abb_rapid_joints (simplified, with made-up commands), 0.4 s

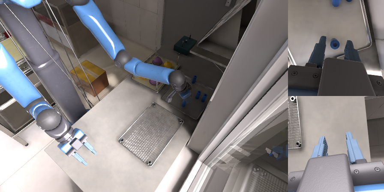R joints 7 -2 131 4 -94 -5, 501 -248 145, 57 1 -82, 0 -100 -1, 42. L joints 0 35 69 -22 -91 57, 684 300 84, 21 37 -91, 86 -50 0, 42. Torso joints 736. Base. Camera 821 -302 848, -35 50 -79, 82 57 -1
T_ROB_R: MoveAbsJ [6.6,-1.9,131.2,4.1,-94.5,-4.6], v10, fine, tool0;
T_ROB_R: g_MoveTo 41.9;
T_ROB_L: MoveAbsJ [0.2,35.2,68.8,-21.6,-90.7,56.9], v10, fine, tool0;
T_ROB_L: g_MoveTo 41.7;
Set_torso [735.9];
Set_base [0.0,0.0,0.0];

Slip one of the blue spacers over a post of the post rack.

T_ROB_R: MoveAbsJ [6.5,-1.9,131.2,4.1,-94.5,-4.5], v10, fine, tool0;
T_ROB_L: MoveAbsJ [0.4,34.9,66.7,-21.4,-88.2,57.6], v40, fine, tool0;
